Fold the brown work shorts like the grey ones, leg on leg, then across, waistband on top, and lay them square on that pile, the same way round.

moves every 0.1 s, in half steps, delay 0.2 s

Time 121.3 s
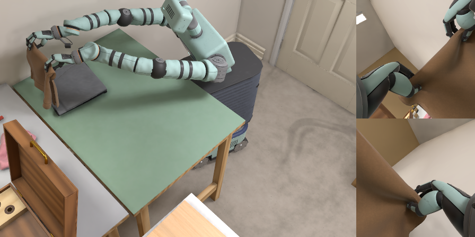C551 R331785573432568473437427474003t518533603i525548604m505549605e431789640 L360786538432568472563573526002t511464602i515450605m504449606e477790548

hold
hold
hold
hold
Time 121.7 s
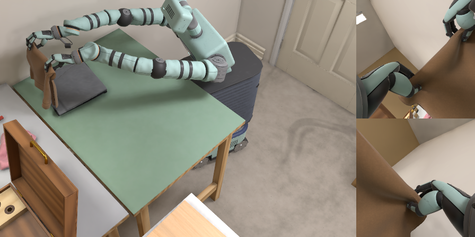C551 R331785573432568473437427474003t518533603i525548604m505549605e431789640 L360786538432568472563573526002t511464602i515450605m504449606e477790548

hold
hold
hold
hold
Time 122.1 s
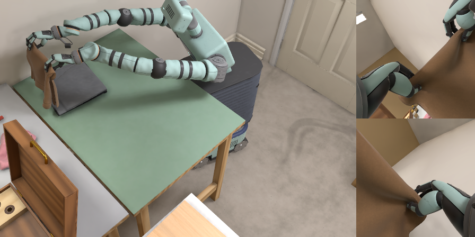C551 R331785573432568473437427474003t518533603i525548604m505549605e431789640 L360786538432568472563573526002t511464602i515450605m504449606e477790548

hold
hold
hold
hold
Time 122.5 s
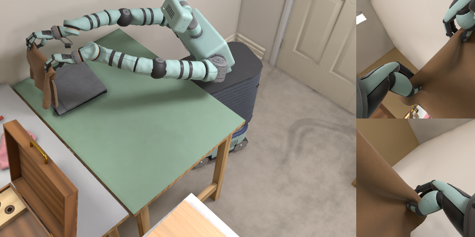C551 R331785573432568473437427474003t518533603i525548604m505549605e431789640 L360786538432568472563573526002t511464602i515450605m504449606e477790548

hold
hold
hold
hold
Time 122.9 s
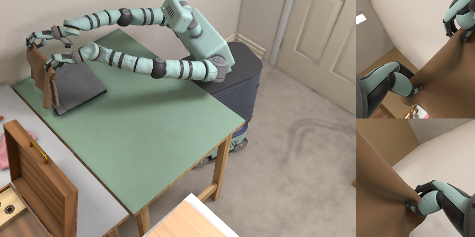C551 R331785573432568473437427474003t518533603i525548604m505549605e431789640 L360786538432568472563573526002t511464602i515450605m504449606e477790548

hold
hold
hold
R510504505 L508502501
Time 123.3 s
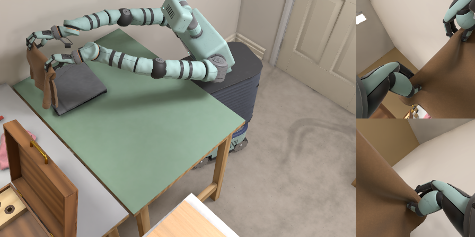C551 R331785573432568473437427474003t518533603i525548604m505549605e431789640 L360786538432568472563573526002t511464602i515450605m504449606e477790548

R510510505 L508508501
R510512505 L508512503
R509514507 L508514503
R509516507500498498500 L508514503
